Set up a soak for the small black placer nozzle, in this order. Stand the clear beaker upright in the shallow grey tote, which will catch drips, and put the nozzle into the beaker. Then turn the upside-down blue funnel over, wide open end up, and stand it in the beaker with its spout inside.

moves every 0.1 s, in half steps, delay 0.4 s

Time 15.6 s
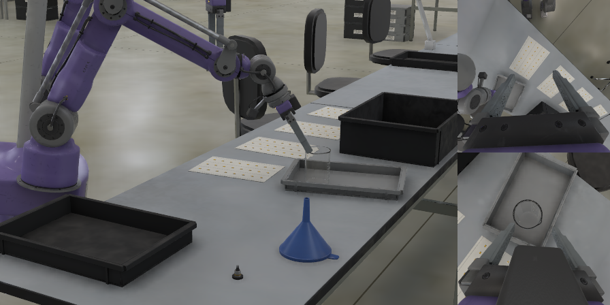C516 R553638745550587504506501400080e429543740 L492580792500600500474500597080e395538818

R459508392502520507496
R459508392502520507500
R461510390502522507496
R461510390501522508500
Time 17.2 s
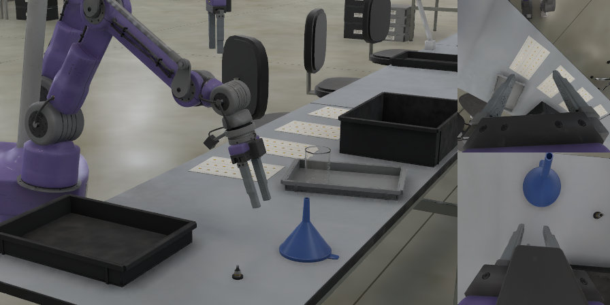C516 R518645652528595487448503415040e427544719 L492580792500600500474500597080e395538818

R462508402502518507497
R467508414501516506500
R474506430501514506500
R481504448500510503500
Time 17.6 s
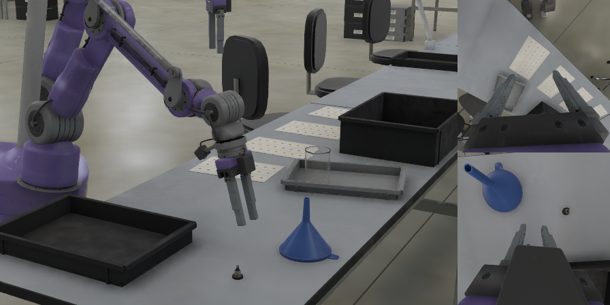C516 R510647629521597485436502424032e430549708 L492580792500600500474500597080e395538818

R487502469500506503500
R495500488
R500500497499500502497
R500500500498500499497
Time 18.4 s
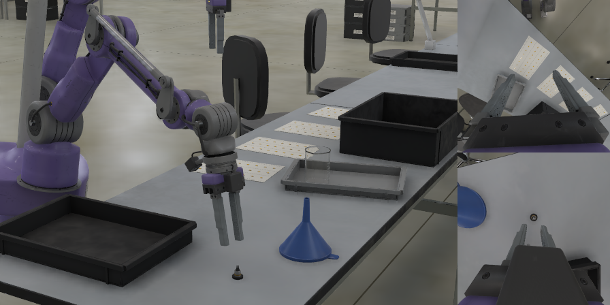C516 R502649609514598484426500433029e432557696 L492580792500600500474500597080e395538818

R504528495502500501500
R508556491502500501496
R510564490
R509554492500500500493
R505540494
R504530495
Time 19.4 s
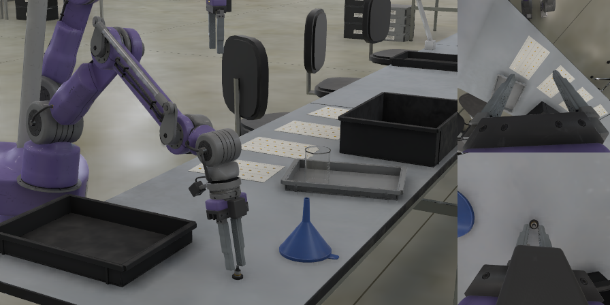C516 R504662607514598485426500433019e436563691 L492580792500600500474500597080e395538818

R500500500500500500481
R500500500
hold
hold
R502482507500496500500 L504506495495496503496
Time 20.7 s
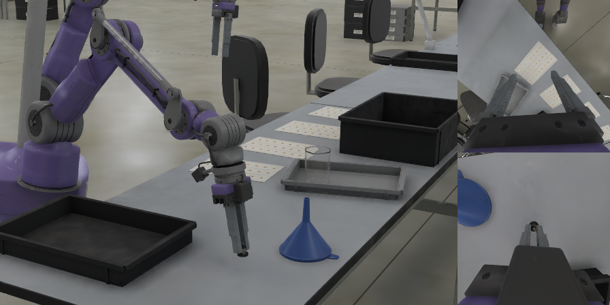C516 R508654616515598486433500426012e435558697 L495584789490598484462511592073e402541818

R537462597502482501500 L520518482472478518500
R538464598500482500500 L522520482473480517496
R538464598501482498500 L521520484475480518500
R538468598501482498500 L521520484474478520496
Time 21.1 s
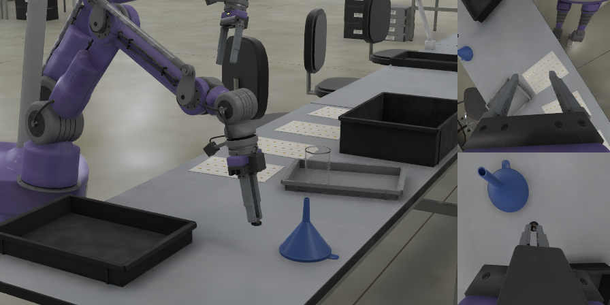C516 R516646637517598488443499418012e432550709 L499589785482591463446522581065e409545819

R538472598501482498500 L524518483472478518500
R539476601500482500500 L524518483472478518497
R540480603500482500500 L524518483473478517500
R540486603500482500500 L523518485473480517496
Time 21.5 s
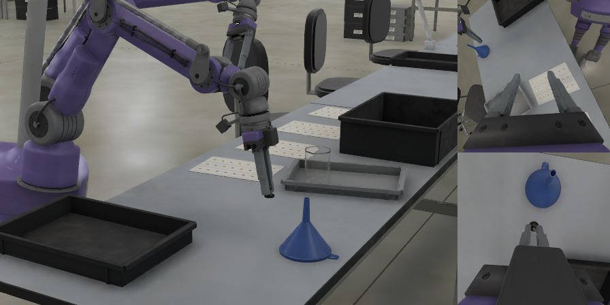C516 R524638658518598490454499411012e430546718 L504593781478579443431529567058e414548822

R539490601501482498500 L524518486473480517500
R539496604501482498500 L525518485474478520496
R539500604500482500500 L525516485474478520500
R540504603500482500500 L526516487473478517497
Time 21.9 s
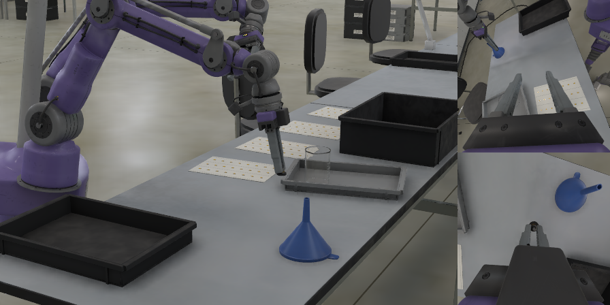C516 R533632682519598493468499405012e429544727 L509598777480560423416530546047e419552824

R540508603502482501500 L526518487473478517500
R539510604503482500500 L526518487472480518496
R539510604501482498500 L527516486472480518500
R540508603500482500500 L527516489475478518496
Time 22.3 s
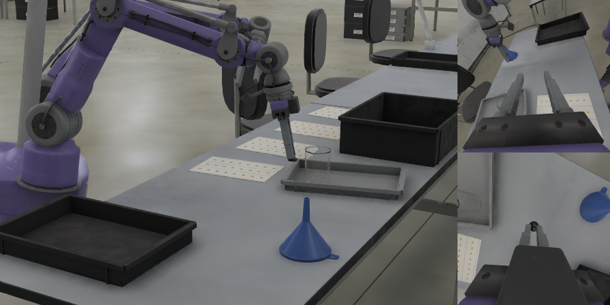C516 R540631702520598495480499402012e430544730 L514601774485544411408525529043e421554826

R540508603500482500500 L527518489475478518500
R535508596500484500500 L527518489473478517497
R531508585501486498500 L527516489473478517500
R526506570501488498500 L522514492480484515500
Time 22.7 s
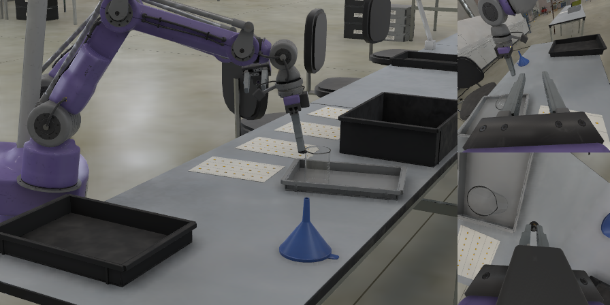C516 R549633724520598498493500400012e435547735 L520604772494523403402517510036e425557827

R521504553500490500500
R513502534500494500500
R506502515 L500500500500500500500
hold
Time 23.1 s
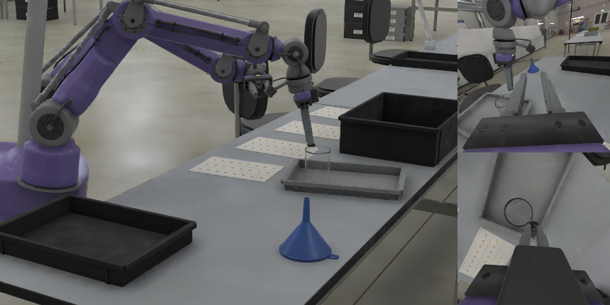C516 R556635744520598500505499400012e442552740 L526608769509504400400504491029e428561827

hold
R500500500
R500502500
R506518499
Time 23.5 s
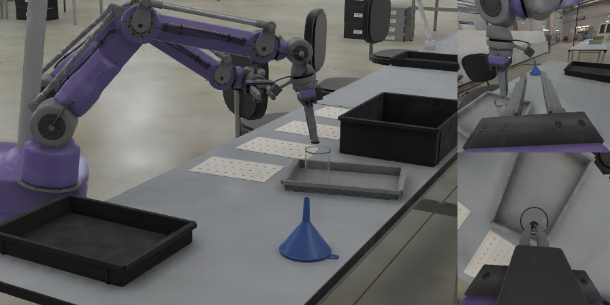C516 R559635752520598501510499400012e445555742 L527609769512500401401500488029e429562827

R510536498503500500500
R511550499 L500500500
R513556500
R513560500
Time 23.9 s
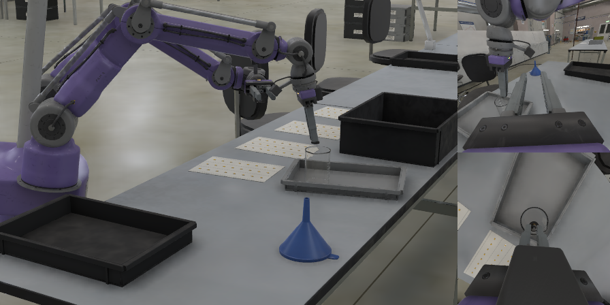C516 R559636752521598501510499400012e445555742 L527609769512500401401500488029e429562827

R513560500
R512556502
R512550502
R509540502
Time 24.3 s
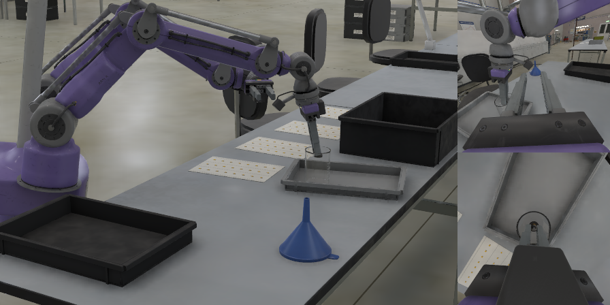C516 R562647752521598503510501400012e448558742 L527609769512500401401500488029e429562827

R504528501
R503522500
R504518501
R503510500
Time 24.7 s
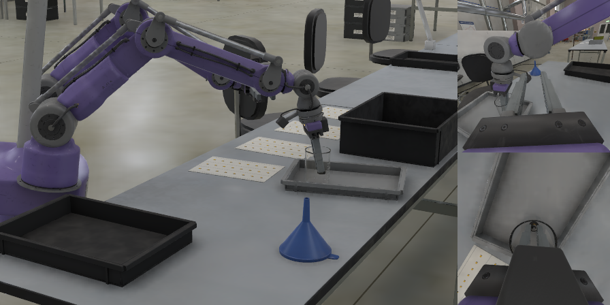C516 R564658752521598503510501400012e453564743 L527609769512500401401500488029e429562827

hold
R500500500
R500500500
R500500500500500500510
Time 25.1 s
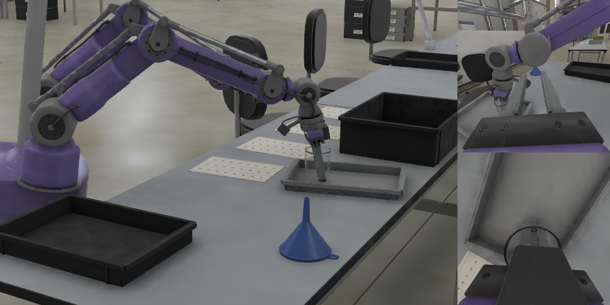C516 R565663753521598503510501400012e455566743 L527609769512500401401500488029e429562827

R500500500500500500506
hold
hold
hold
hold
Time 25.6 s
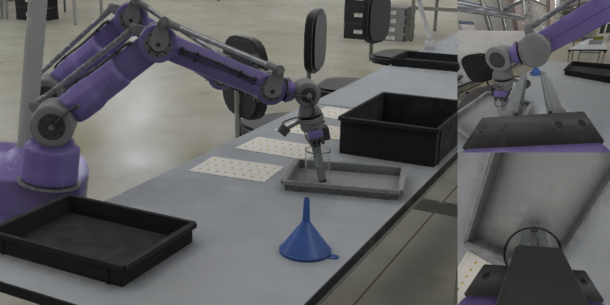C516 R565663752521598503510501400016e455567743 L527609769512500401401500488029e429562827

R500496500
R496482499
R491464498
R488444498
R486432499
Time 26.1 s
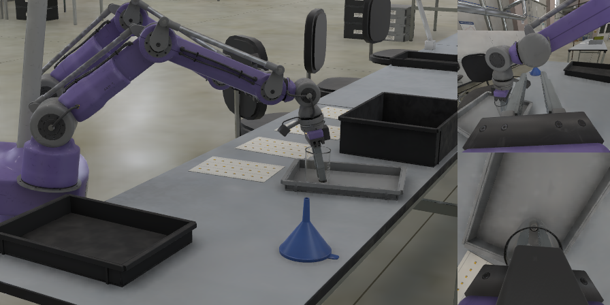C516 R565662752521598503510501400018e455567743 L527609769512500401401500488029e429562827

R483422499
R481418495
R481424476500504500500
R480438452500508500500
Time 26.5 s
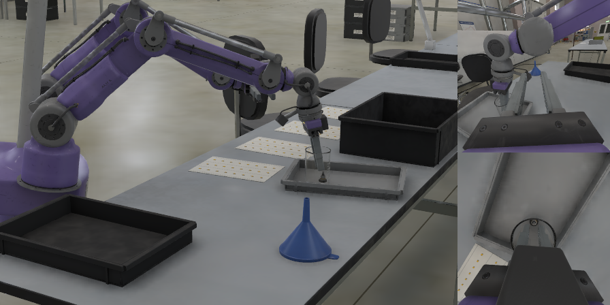C516 R563654752521598503510501400018e452563743 L527609769512500401401500488029e429562827

R481464422499512502500
R481484400499516502503
R482496390500518500500
R482496390502518501500
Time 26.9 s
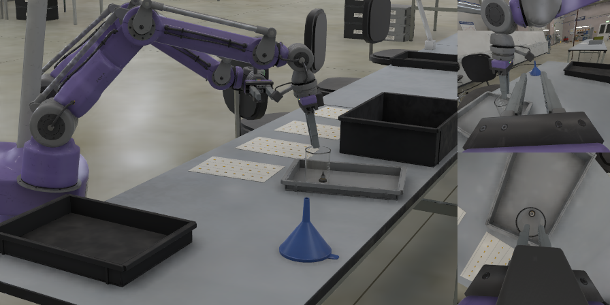C516 R559636747521598502507501400018e444554741 L527609769512500401401500488029e429562827

R482496390500518503500
R482494390499520502503
R482496390500520500500
R480496391500518500500
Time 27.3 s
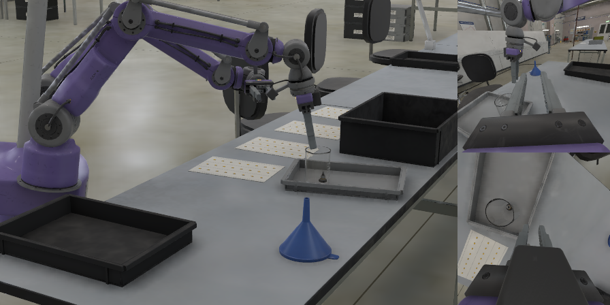C516 R555634728520598500496501400021e441551736 L527609769512500401401500488029e429562827

R482496390499518502500
R483494391499518502500
R483494391499518502500
R480496391500518500504
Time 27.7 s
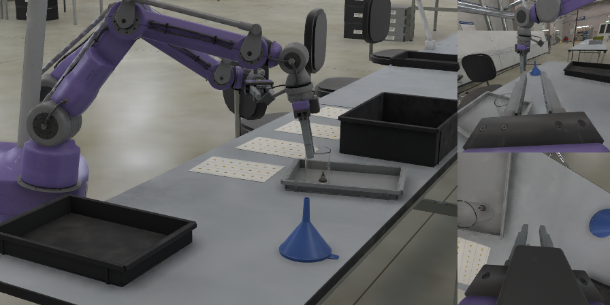C516 R551633704519598498482501402024e440551729 L527609769512500401401500488029e429562827

R480496388500518500500
R482496390499518502505
R482496392499520502500
R482496395499518502500
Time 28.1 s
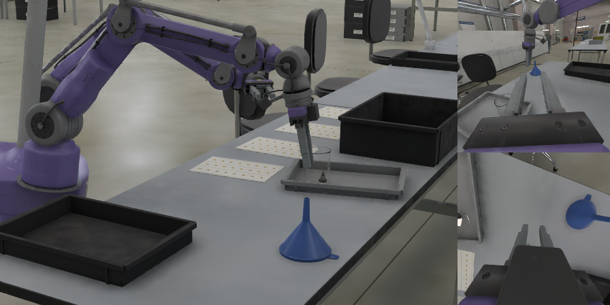C516 R548631681518598495469501405024e441552722 L527609769512500401401500488029e429562827

R483496404500516500500
R485496418500514500500
R489496437500510500500
R493498455500508500500
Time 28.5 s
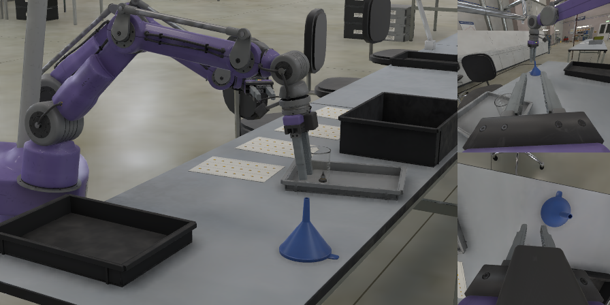C516 R544630657516598493456500410029e443557713 L527609769512500401401500488029e429562827

R496500476
hold
hold
hold
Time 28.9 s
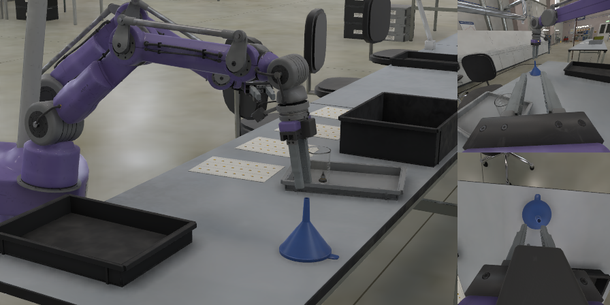C516 R541630641515598492448501415029e445563705 L527609769512500401401500488029e429562827

R500500500
R503512497499500502500
R507530495
R508544496
R508546496
R505540497500500500495
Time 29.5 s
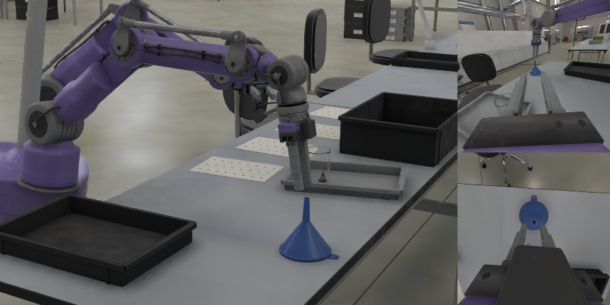C516 R541630639515598491447501415029e445564703 L527609769512500401401500488029e429562827

R505538497
R505534497500500500494
R505528497
R503518497
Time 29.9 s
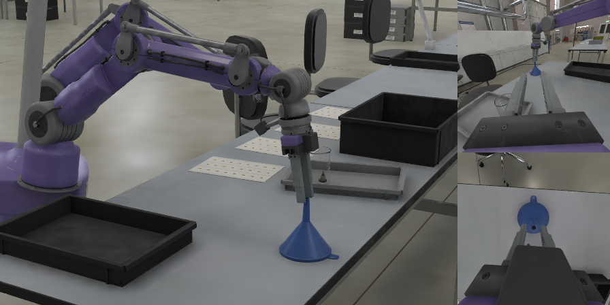C516 R542638638514599491447500415029e447567702 L527609769512500401401500488029e429562827

hold
hold
hold
R500500500500500500477
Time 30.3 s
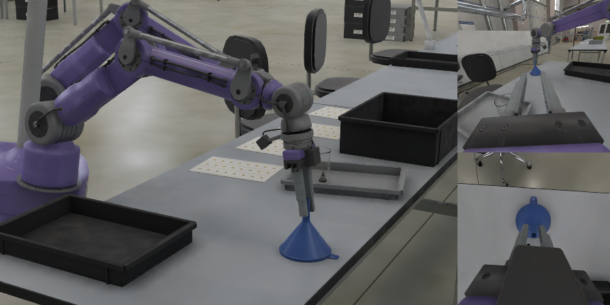C516 R543645637515599491447500415023e449569701 L527609769512500401401500488029e429562827

hold
hold
hold
hold
hold
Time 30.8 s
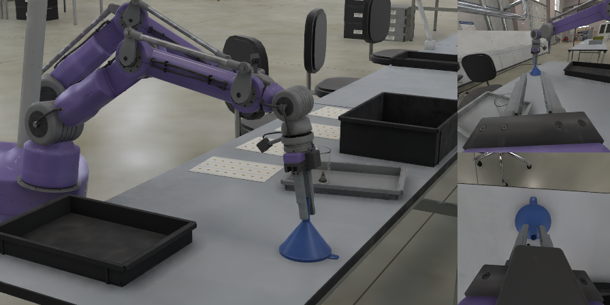C516 R543646637514599491447500415023e449570701 L527609769512500401401500488029e429562827

R499480504
R500448510
R498432524505500497500
R497440542518498491500
R496458559527498486500
R496474571531496484500
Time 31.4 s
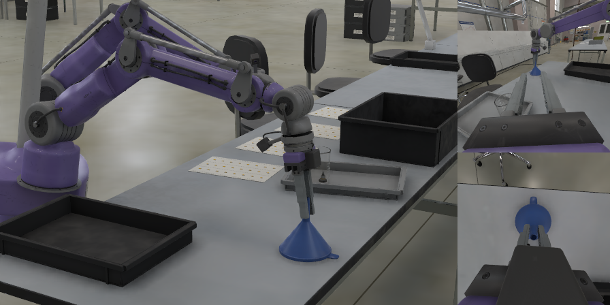C516 R543644637514599491447500415017e449569701 L527609769512500401401500488029e429562827

R495482581532496483500
R494482583534496484500
R494482583534496484500
R494482583534496484500
